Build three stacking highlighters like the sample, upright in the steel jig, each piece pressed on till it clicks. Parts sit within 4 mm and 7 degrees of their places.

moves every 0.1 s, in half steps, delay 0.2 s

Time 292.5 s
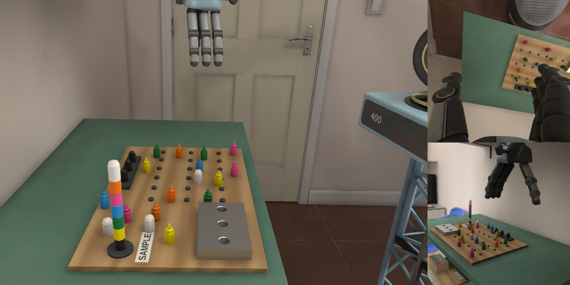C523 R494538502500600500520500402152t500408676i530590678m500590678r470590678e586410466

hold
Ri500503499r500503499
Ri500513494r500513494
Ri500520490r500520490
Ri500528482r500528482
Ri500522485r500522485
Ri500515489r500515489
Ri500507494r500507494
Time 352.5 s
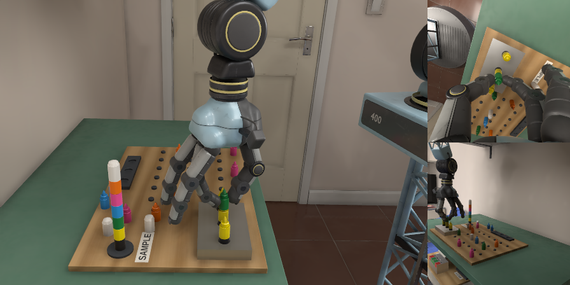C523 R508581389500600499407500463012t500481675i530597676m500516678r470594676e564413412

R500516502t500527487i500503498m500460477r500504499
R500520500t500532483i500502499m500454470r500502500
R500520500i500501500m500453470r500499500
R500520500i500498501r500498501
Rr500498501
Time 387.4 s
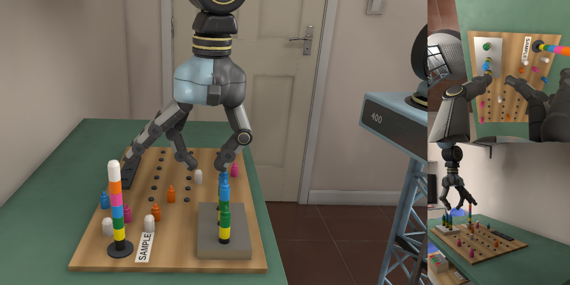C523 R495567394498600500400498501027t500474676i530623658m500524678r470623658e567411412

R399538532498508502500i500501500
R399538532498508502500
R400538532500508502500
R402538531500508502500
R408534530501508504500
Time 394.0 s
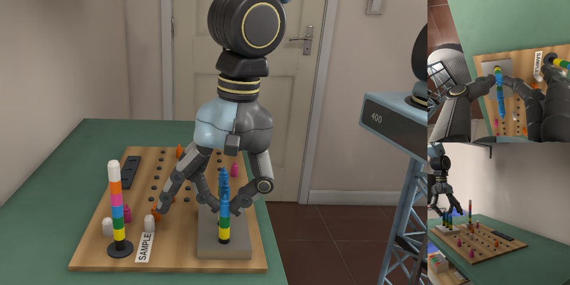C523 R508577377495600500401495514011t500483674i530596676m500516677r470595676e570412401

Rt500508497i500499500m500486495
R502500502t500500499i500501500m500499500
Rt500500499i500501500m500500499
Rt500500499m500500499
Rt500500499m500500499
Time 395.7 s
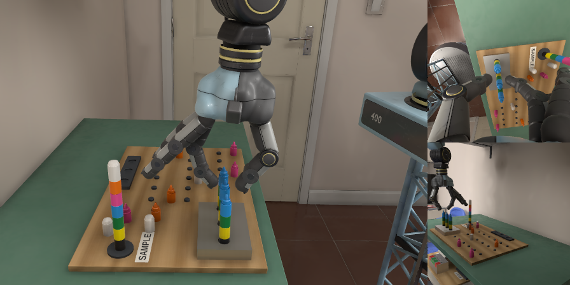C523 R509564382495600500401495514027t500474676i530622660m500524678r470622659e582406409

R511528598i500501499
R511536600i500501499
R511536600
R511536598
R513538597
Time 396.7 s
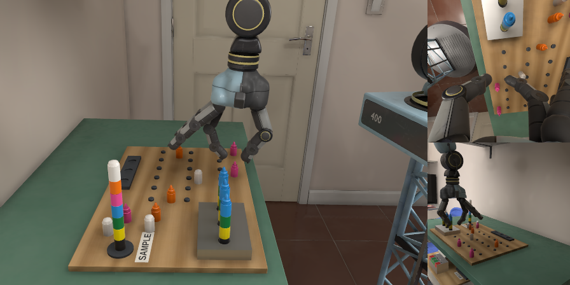C523 R515579432497600500401497514028t500473676i530625657m500524678r470625657e571409427

R506518546
R503508522
hold
hold
hold
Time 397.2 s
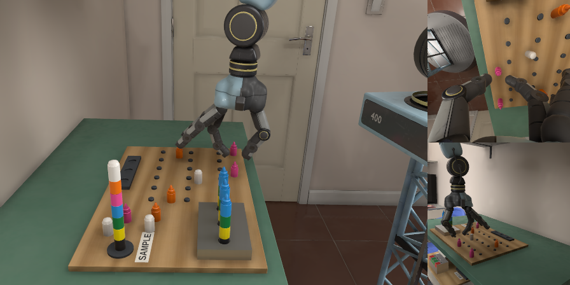C523 R517584446497600500401497514028t500473676i530625657m500524678r470625657e567411433

R500514500
R500530500
R500542500
R500542500500502500500t500501500m500499500
R500534500t500505500m500495500
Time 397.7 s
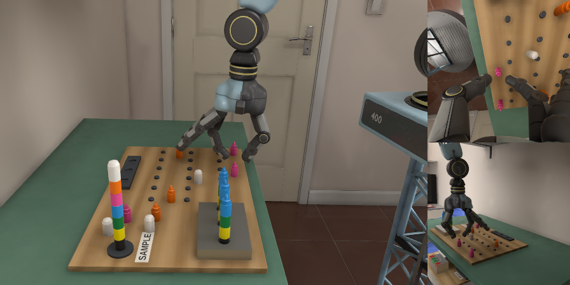C523 R517588446497600501401497514028t500473676i530625657m500524678r470625657e562413434

R500522500t500508500
R502510500t500505500m500495500
Rt500505500m500495500
R500500500t500504500m500495500
Rt500502500i500499501m500497499r500499501
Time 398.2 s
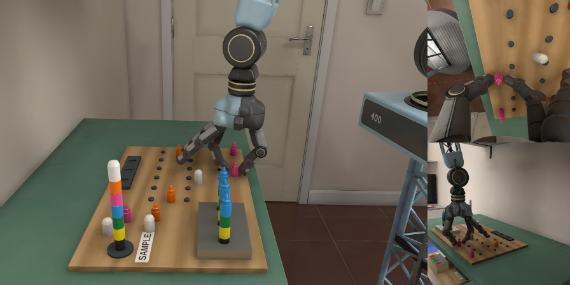C523 R517594446497600501401497515017t500479676i530625657m500519678r470625657e556417435

Rt500504498i500495504m500493497r500495504
R500496500t500507497i500493506m500489495r500493506
R499480494i500492506r500493506
R497458484t500508497i500492506m500489496r500492506
R491442457i500492506r500492506
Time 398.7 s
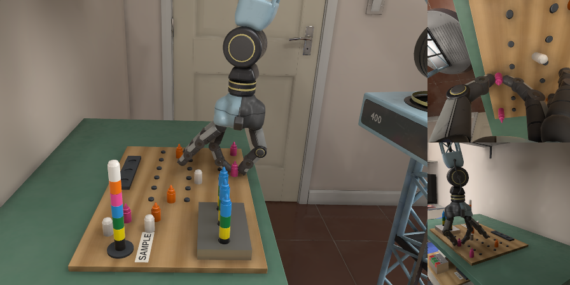C523 R517593445497600501401497515013t500481676i530618662m500517678r470619662e558416435

R486436427i500492505r500492506
R482438408i500492505r500492505
R481440402500498500500i500492505r500492505
R481444402i500492505r500493504
R481446402i500492505r500493504
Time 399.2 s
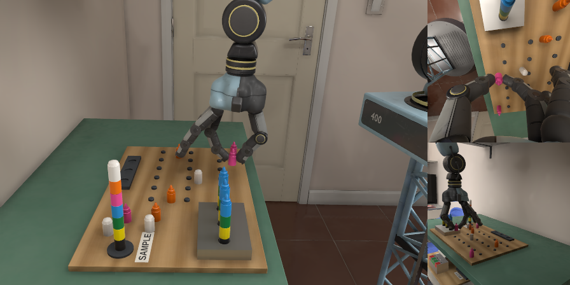C523 R514579430497600501401497515013t500481675i530608669m500517678r470608670e570409425

R483448403i500491504r500494503
R482454410
R487472431498500500500i500495502r500496502
R490490455r500496502
R493498479
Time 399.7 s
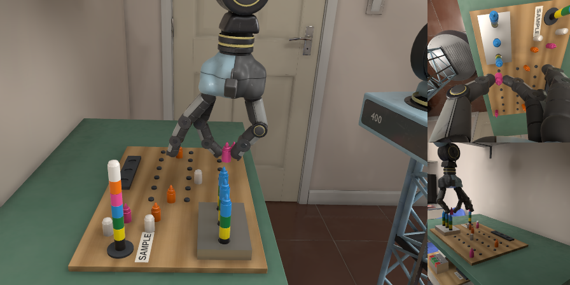C523 R509565404497600501401497515013t500481675i530595675m500517678r470599674e581405415

R499500494
hold
hold
R500506500t500509497i500501500m500487495
R500514500t500513495m500480492
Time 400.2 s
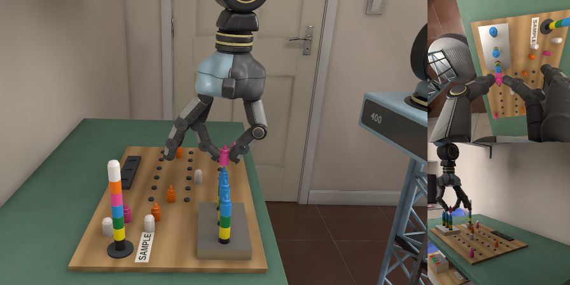C523 R508565401497600500401497515013t500481675i530594676m500517678r470596676e581405414

R500518500t500514494m500479491
R500518500r500499500
R500516500i500499500
R500512500
hold
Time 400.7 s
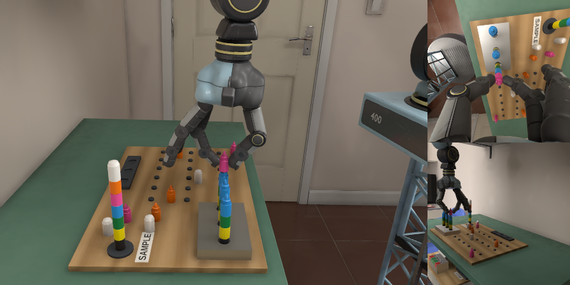C523 R508569401497600500401497514012t500482675i530596676m500517677r470595676e578407413

hold
hold
R500508500t500521490i500503499m500467483r500502499
R500516500t500531483m500454471
R500520500t500532483i500501500m500453470r500501500
R500522502t500531484r500499500
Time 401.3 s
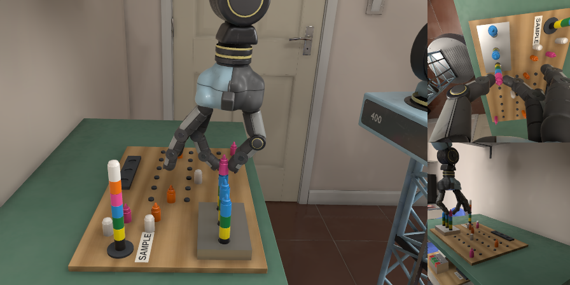C523 R508571401497600500401497515011t500482675i530596676m500517677r470596676e576408412

Ri500498501
R502518500
R502518500
hold
R502516502
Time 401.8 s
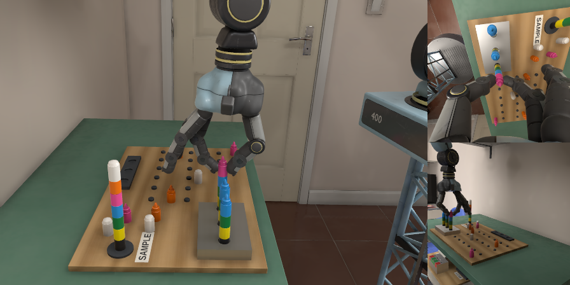C523 R508572401496600500401496515010t500483674i530596676m500517677r470595676e575408412

R502508500
R502500500t500523489m500463480
R500500500t500508497m500486495
R500500502t500500499m500499500
Rm500501500
Rt500500499
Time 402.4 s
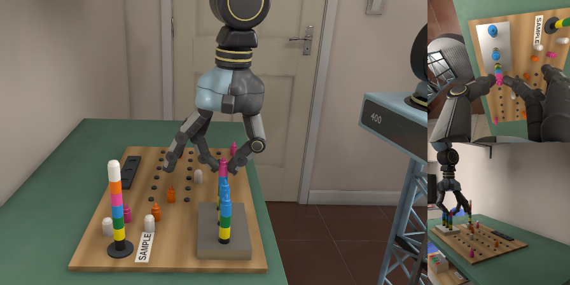C523 R508571401496600500401496515012t500483674i530595676m500517677r470595676e576408412

Rt500500499
Rt500497500i500502499m500502500r500502499
Rt500496500m500503499
Rt500496500m500504499
Rt500497501i500507496m500502500r500507497
R500496500t500497501i500516491m500502501r500514492
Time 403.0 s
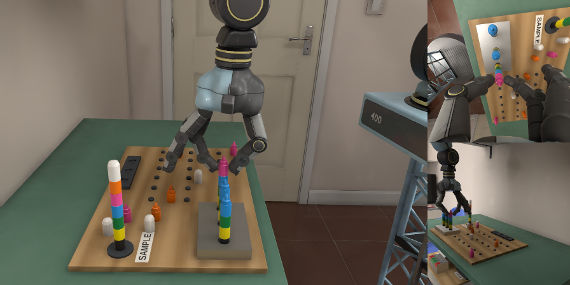C523 R508571401497600500401497515020t500478674i530597675m500521677r470596675e576408413

R500478500i500520488r500517490
R499462504t500497501i500519487m500501501r500516490
R495460515502498500500i500513490r500512492
R486474532502496500500t500498501r500509493
R474506549500492498500i500504496r500508494
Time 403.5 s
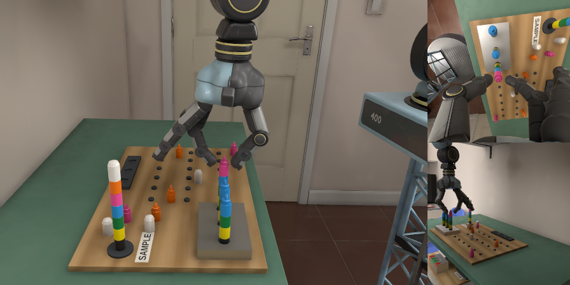C523 R508566402496600500401496514026t500475675i530618662m500524678r470615664e581406414

R460538560500490498500i500502498
R443558557500488500500
R428562544500486500500i500501499
R423560523500486500500
R424558506500488502500
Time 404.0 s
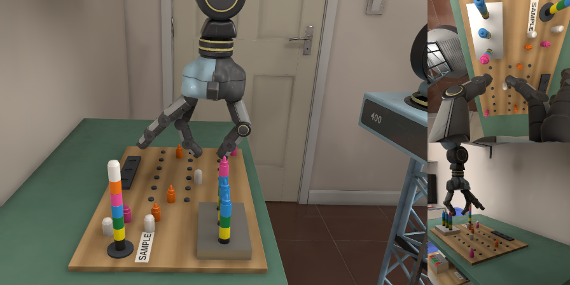C523 R500571413497600500400497507028t500473676i530624657m500524678r470625657e571409417

R440546495500492502500
R459530492500494502500
R478512494
R493504497
hold
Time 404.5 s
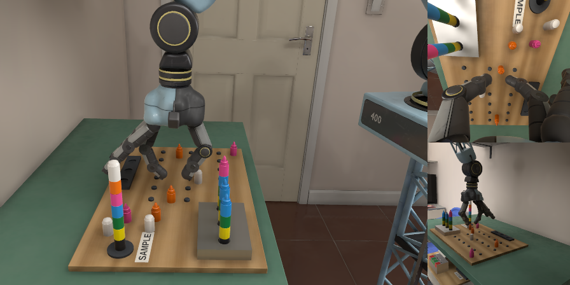C523 R483583416498600500400498498028t500473676i530624657m500524678r470624658e551420417

hold
R500514500
R500528500
R500540500
R500542500t500501500m500498500
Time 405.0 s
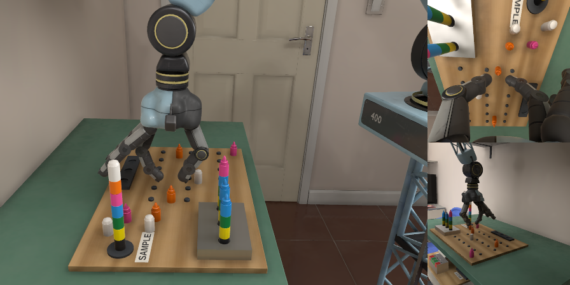C523 R482586415497600500400497497028t500473676i530624657m500524678r470624658e548422417

R502534500t500505500m500495500
R500522500t500508500m500495500
R500510500t500505500m500495500
Rt500505500m500495500
R500500500t500502500m500498500
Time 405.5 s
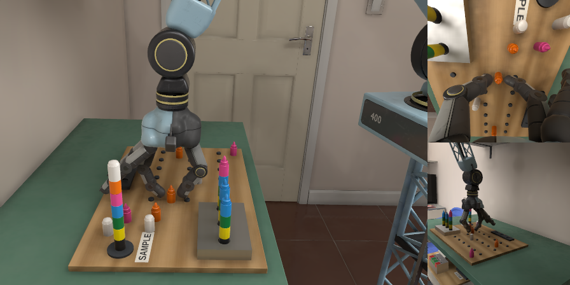C523 R482594415497600500400497497021t500477676i530624657m500521678r470624658e543426417

Rt500503499i500499501m500496498
Rt500505498i500496504m500492496r500497503
R500496500t500507497i500493506m500488495r500492507
R502480500i500492506m500490496r500490508
R506460499t500507497i500492506m500490496r500491507
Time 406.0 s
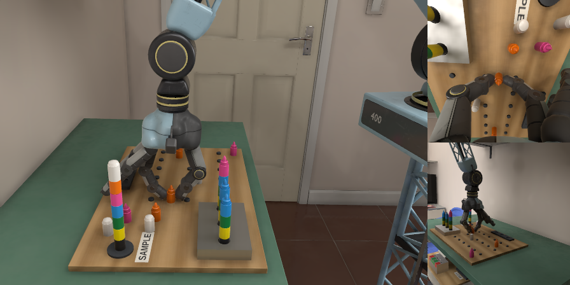C523 R482594415497600500400497497015t500480676i530622659m500518677r470623659e543426417

R521436495i500492506r500492506
R539422492i500492505r500492505
R557420488i500492505r500493505
R566426482500500500500i500492505
R566430473i500492505r500496502
